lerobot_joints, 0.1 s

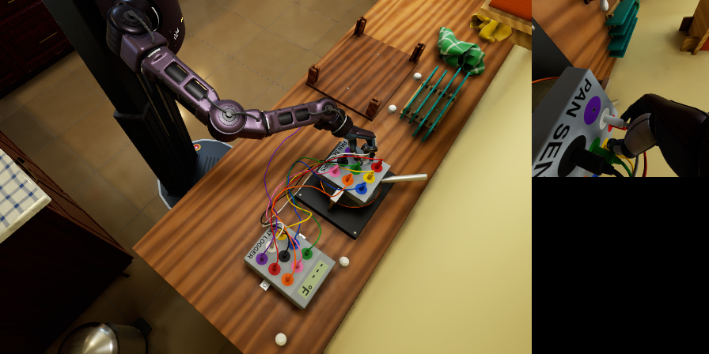R joints 62 33 -72 63 13 -48 9, 699 -272 158, 37 -67 -64, 88 48 1, 12, tips 12 22 104, 13 57 105, 5 36 63, -9 34 55, -18 33 50. Torso joints 799. Base. Camera 476 -764 942, -7 46 -89, 99 12 -2
{"j1.pos": 62.1, "j2.pos": 32.8, "j3.pos": -72.1, "j4.pos": 63.3, "j5.pos": 12.7, "j6.pos": -47.6, "j7.pos": 9.0, "grip.pos": 15, "thumb_x.pos": 12.3, "thumb_y.pos": 22.2, "thumb_z.pos": 104.5, "index_x.pos": 12.9, "index_y.pos": 57.3, "index_z.pos": 105.0, "middle_x.pos": 4.6, "middle_y.pos": 36.3, "middle_z.pos": 62.6, "ring_x.pos": -8.5, "ring_y.pos": 33.8, "ring_z.pos": 55.3, "little_x.pos": -18.2, "little_y.pos": 33.3, "little_z.pos": 49.9, "t1.pos": 799.4, "forward.pos": 0.0, "left.pos": 0.0, "turn_left.pos": 0.0}

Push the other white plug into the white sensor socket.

{"j1.pos": 63.1, "j2.pos": 32.9, "j3.pos": -71.4, "j4.pos": 66.1, "j5.pos": 13.8, "j6.pos": -51.2, "j7.pos": 8.9, "grip.pos": 15, "thumb_x.pos": 12.1, "thumb_y.pos": 22.1, "thumb_z.pos": 104.5, "index_x.pos": 12.4, "index_y.pos": 57.4, "index_z.pos": 105.0, "middle_x.pos": 4.3, "middle_y.pos": 37.3, "middle_z.pos": 67.4, "ring_x.pos": -8.6, "ring_y.pos": 33.7, "ring_z.pos": 54.8, "little_x.pos": -18.0, "little_y.pos": 33.3, "little_z.pos": 50.1, "t1.pos": 799.1, "forward.pos": 0.1, "left.pos": 0.1, "turn_left.pos": 0.0}
